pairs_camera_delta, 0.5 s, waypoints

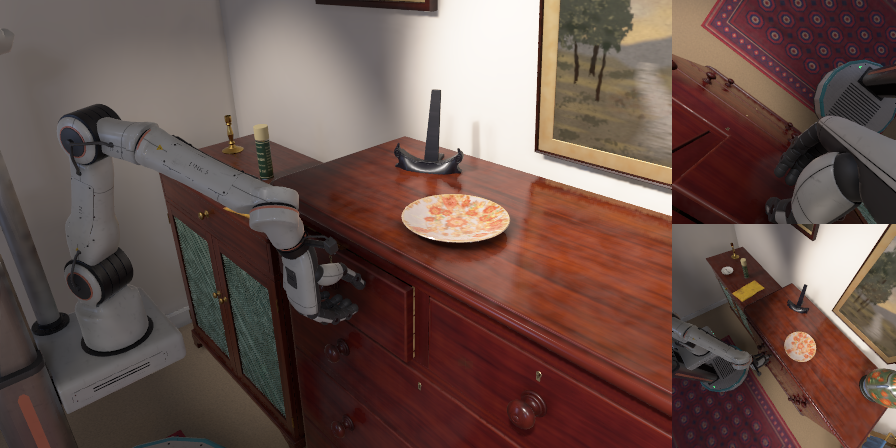R 35 151 1155, 70 17 69, -36 92 13, 30, tips 22 41 177, 30 92 178, 6 92 178, -18 93 173, -39 96 155. Camera 1753, -6 -89 -46

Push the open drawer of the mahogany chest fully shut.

position x=+18 y=-9 z=+11 rotation rx=+0.1 ry=+0.1 rz=-0.6 grip=+28 thumb thumb_x=-2 thumb_y=-28 thumb_z=+2 index index_x=+0 index_y=+0 index_z=+0 middle middle_x=+0 middle_y=+0 middle_z=+0 ring ring_x=+0 ring_y=+0 ring_z=+0 little little_x=+0 little_y=+0 little_z=+0
